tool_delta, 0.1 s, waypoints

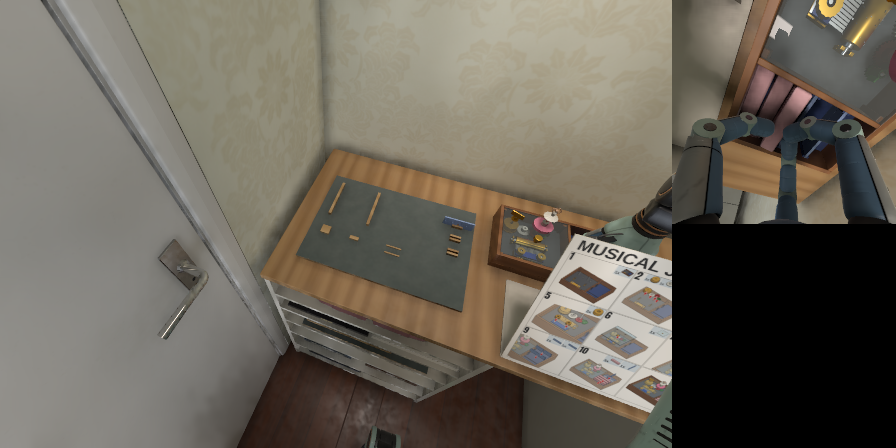R 610 639 341, 4 100 2, 39 -4 92, 10, tips 0 -20 133, 9 3 129, -3 9 132. Base. Camera 699, 0 82 58, 100 0 0

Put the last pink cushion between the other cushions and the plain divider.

R500499507500500500491t500507496i497500499m505491494 B500500500
